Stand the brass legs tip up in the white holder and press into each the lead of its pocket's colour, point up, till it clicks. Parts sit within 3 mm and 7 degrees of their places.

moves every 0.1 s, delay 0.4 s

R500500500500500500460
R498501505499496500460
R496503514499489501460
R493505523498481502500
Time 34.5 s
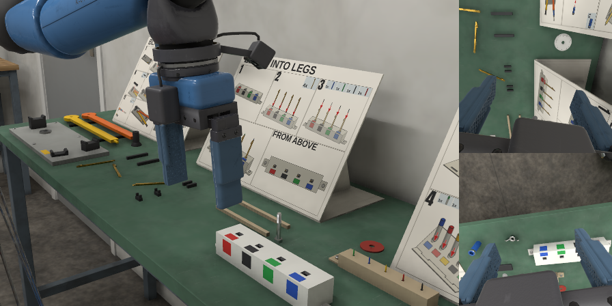C518 R490554383508600499440505580094e426510435 L471534563504600499590497543094e392501559

R491507531497474503460
R490509537497470503472
R490509538497469503500
R489509538497469503500
R489509537497469502500
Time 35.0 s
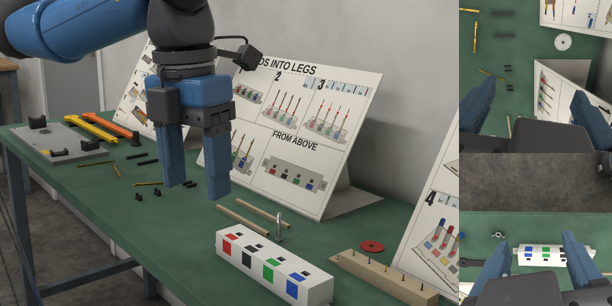C518 R488556390506600498424506565057e424512439 L471534563504600499590497543094e392501559

R489509537497469502500
R489508538497469502500
R489508538498469502500
R489508537498469502500
R489508537497469502500
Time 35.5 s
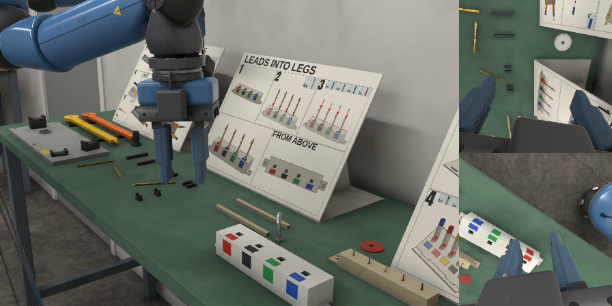C518 R483561411503600494401504511036e414518452 L471534563504600499590497543094e392501559

R489508538497469501500
R489508537498469501500
R489508537498469501500
R489507537498469500500
R489507537499469500500
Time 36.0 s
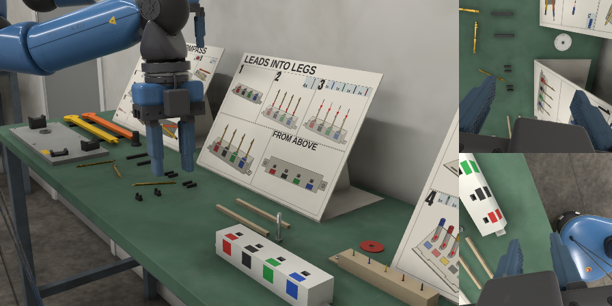C518 R477565432504599490412499453036e401520461 L471534563504600499590497543094e392501559

R489507537499469500500
R488507537498469499500
R488507537499469499500
R488507537499469498500
R488507537499469498500
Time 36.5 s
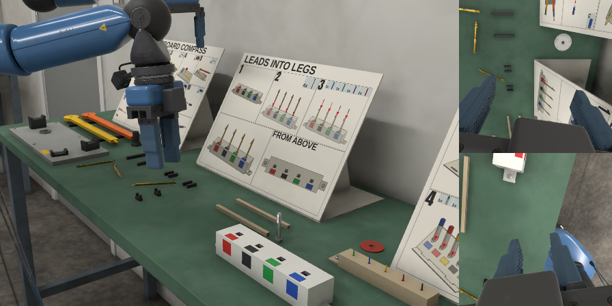C518 R471570452509599490454495411036e388521464 L471534563504600499590497543094e392501559

R488506538500469497500
R488506538500469497500
R487506537500469496500
R487506536501469495500
R486506537501469495500
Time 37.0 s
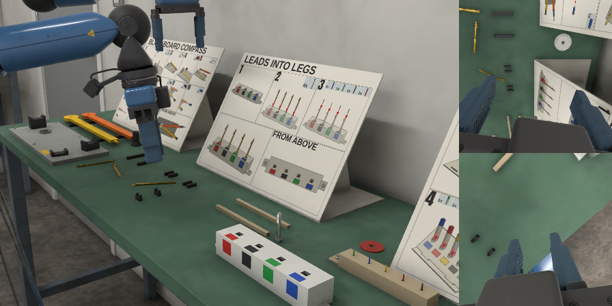C518 R465574473517598494512492401036e377520461 L471534563504600499590497543094e392501559

R487505536501470495500
R487505534501471495500
R489504529501475496500
R491503523501481496500
R495502515501488497500
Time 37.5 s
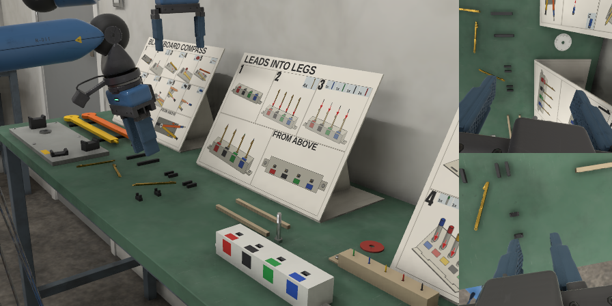C518 R458577493525597506564488424036e372518454 L471534563504600499590497543094e392501559

R497501506501495499500
hold
hold
R501500500500501501500
R502505502499505505500
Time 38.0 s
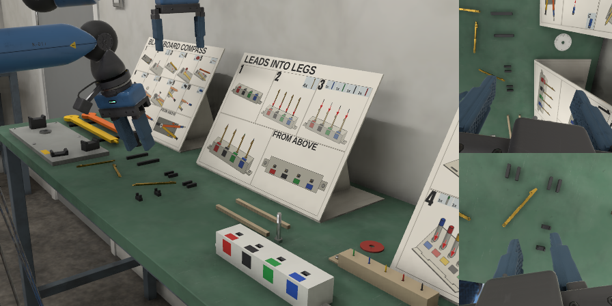C518 R454579505528595517586483452036e372517449 L471534563504600499590497543094e392501559

R504511505497511510500
R506513508495518515500
R507512510493523519500
R507507511491525520500
R506502511490525520500
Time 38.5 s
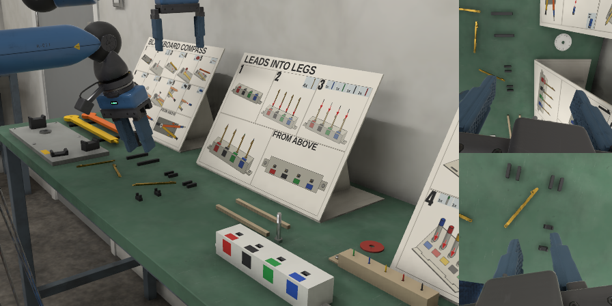C518 R454580506524596515584487448036e374518450 L470534563504600499590497543094e392501559

R505500512491525521500
R505500512491525520500
R504503511491524518500
R502507509492521516500
R500510507495517512500
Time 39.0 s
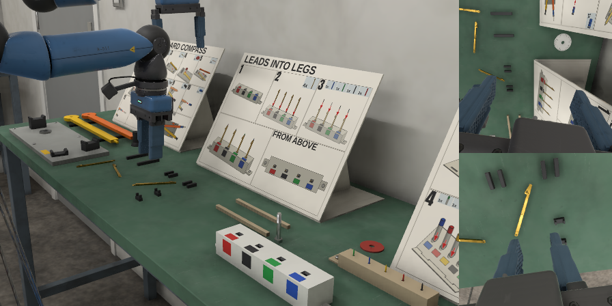C518 R458585512491600497555503416036e395521466 L471534564504600499590497543094e392501559

R499510504496512507500
R499507501498506503500
hold
R499500500500500500500
hold
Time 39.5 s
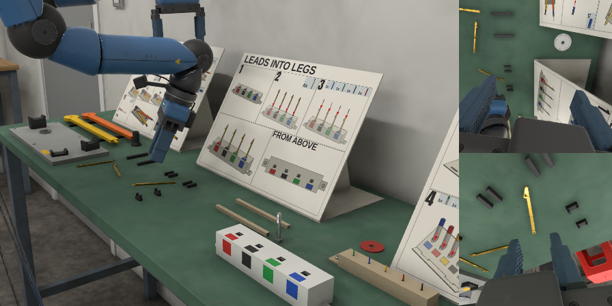C518 R459589517460591494518501402036e416517478 L471534564504600499590497543094e392501559

hold
R501507501500500500484
R502514502500501500500
R501518502
R501518501
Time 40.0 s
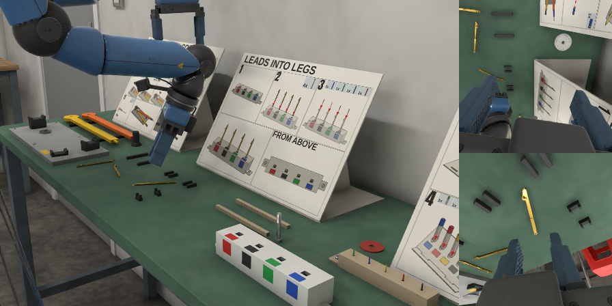C518 R459590517458590494514500401036e418516479 L471534563504600499590497543094e392501559

R500516500
R500513500
R500510500
R500507500
R500504500
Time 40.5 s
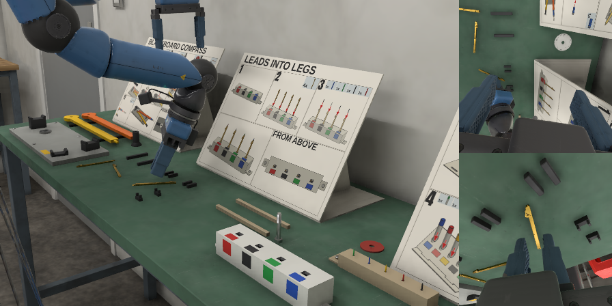C518 R459598518458590494514500401020e421515481 L471534563504600499590497543094e392501559

hold
hold
R500499500500500500480
hold
hold
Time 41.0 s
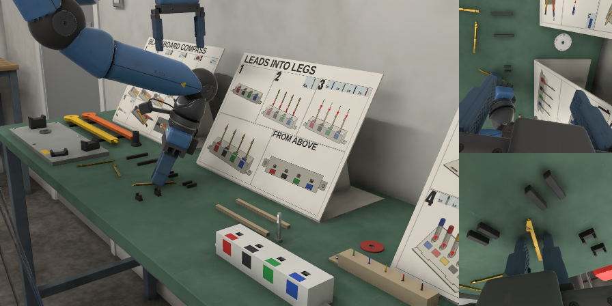C518 R459602518458590494514500401020e423514483 L471534563504600499590497543094e392501559

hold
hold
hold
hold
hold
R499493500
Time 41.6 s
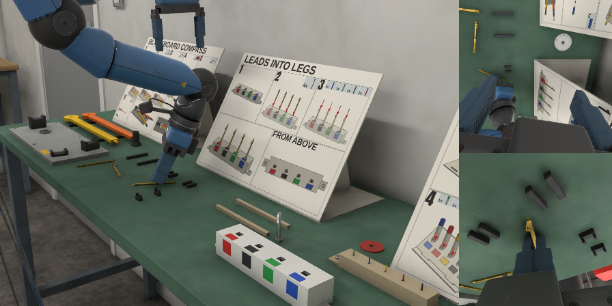C518 R459602518458590494514500401004e423513483 L471534563504600499590497543094e392501559

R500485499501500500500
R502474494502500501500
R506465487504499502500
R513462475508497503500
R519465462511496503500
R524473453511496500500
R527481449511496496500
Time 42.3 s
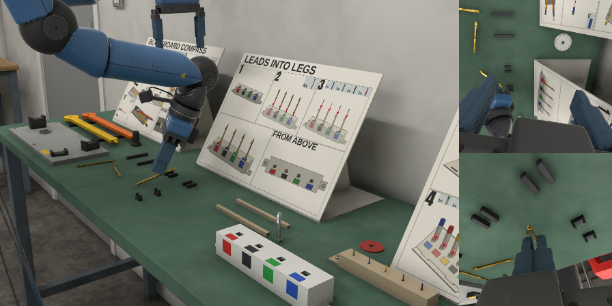C518 R460594516458590496514502401005e420515480 L471534564504600498590497543094e392501559

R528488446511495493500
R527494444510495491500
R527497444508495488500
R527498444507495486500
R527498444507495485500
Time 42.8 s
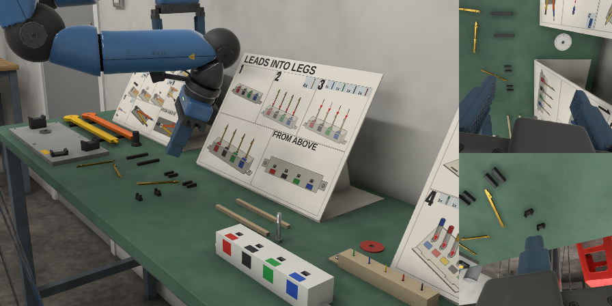C518 R472578493460591512521522405000e418517470 L471534563504600499590497543094e392501559

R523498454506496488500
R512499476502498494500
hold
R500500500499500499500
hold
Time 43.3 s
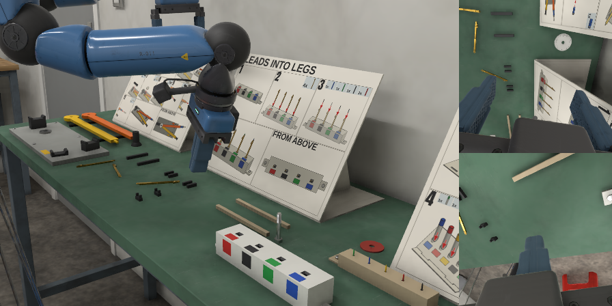C518 R486577463480595524535530411000e418517461 L471534563504600498590497543094e392501559

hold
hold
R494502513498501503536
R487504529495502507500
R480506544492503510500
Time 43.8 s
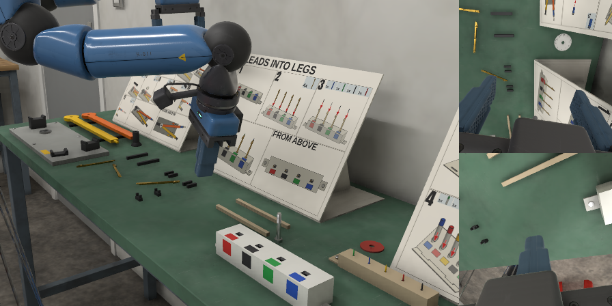C518 R488577460483595524537529412000e419517459 L471534564504600498590497543094e392501559

R476506554490504512500
R474506559489505511500
R473507559488505509500
R471507559488505508500
R472506559489506507500
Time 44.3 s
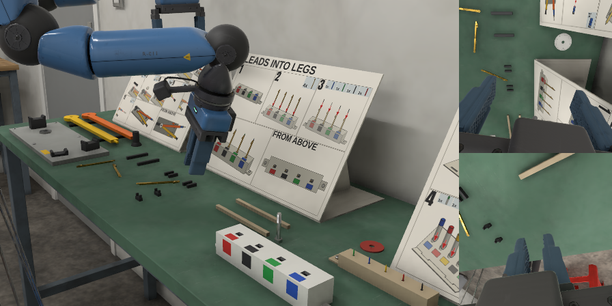C518 R481579474472595517531525408028e418517463 L471534563504600499590497543094e392501559

R475509554491506504500
R478514547492504502500
R484518533495503501500
R491519519498502499500
R496512508
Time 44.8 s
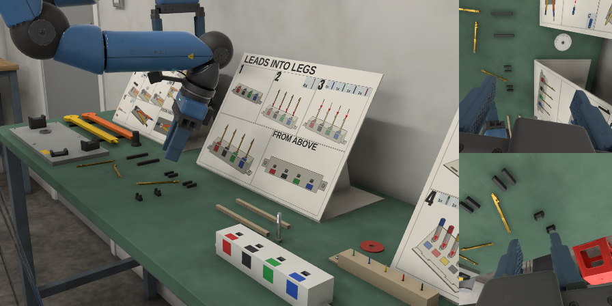C518 R467583507459591499519507402036e419517474 L471534563504600499590497543094e392501559

hold
R501500500
hold
R500501500500500500484
R500506500
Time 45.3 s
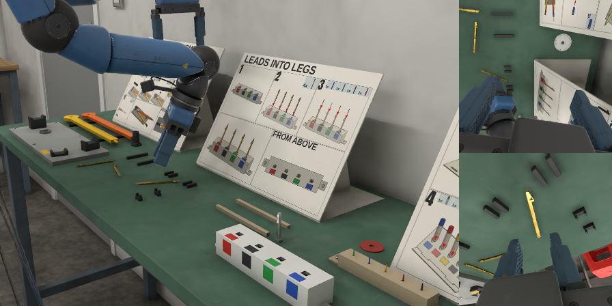C518 R461591519458591493515500401036e420515482 L471534564504600499590497543094e392501559

R500513500500499500500
R500517499
R500518499
R501516499
R500512500
